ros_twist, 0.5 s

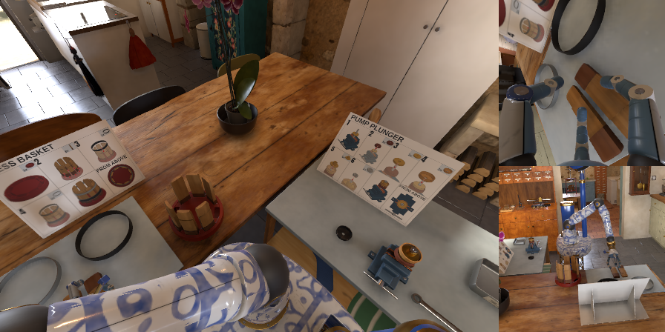R 420 348 857, 76 -1 -64, -64 -1 -76, 64, tips 0 -40 146, 35 20 146, -34 20 146. Base. Camera -5 97 1586, 46 -46 -76, -70 -71 0

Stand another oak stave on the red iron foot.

twist: {linear: {x: 0.000, y: 0.001, z: -0.013}, angular: {x: 0.01, y: -0.01, z: 0.00}}
gripper: {position: 0.064}
thumb: {thumb_x: 0.000, thumb_y: 0.000, thumb_z: 0.000}
index: {index_x: 0.000, index_y: 0.000, index_z: 0.000}
middle: {middle_x: 0.000, middle_y: 0.000, middle_z: 0.000}
cmd_vel: {linear: {x: 0.000, y: 0.000}, angular: {z: 0.000}}
